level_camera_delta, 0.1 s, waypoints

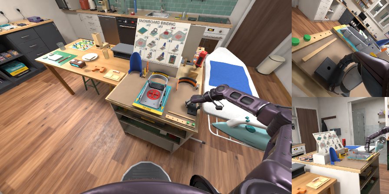R 309 548 364, 0 100 0, -94 0 33, 47, tips 13 7 105, 20 67 105, 5 67 105, -8 33 50, -18 33 45. Base. Head 0 50. Camera 575, 0 77 64, 100 0 0

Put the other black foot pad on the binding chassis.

R496471503500500500485t501510499i500495499m500495499r500500499l500500499 B500500500 E497500
